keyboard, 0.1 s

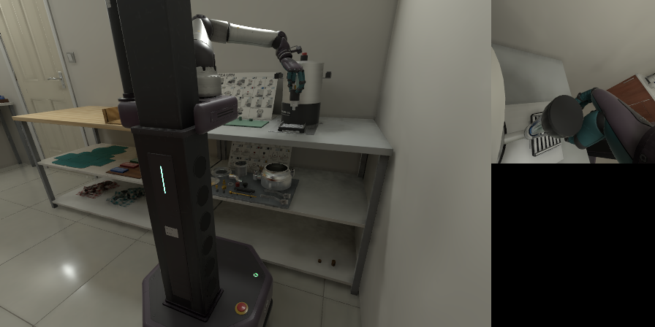R 222 74 1084, 0 100 1, 49 1 -87, 36, tips 14 22 124, 24 73 126, 6 73 125, -10 41 57, -21 41 51. Base. Camera 1044, -1 37 93, 100 2 0

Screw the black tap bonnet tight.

> d1 s1 q2 x1 thumb -1 -3 0 index -1 1 0 middle 0 1 -1 little 0 -1 1
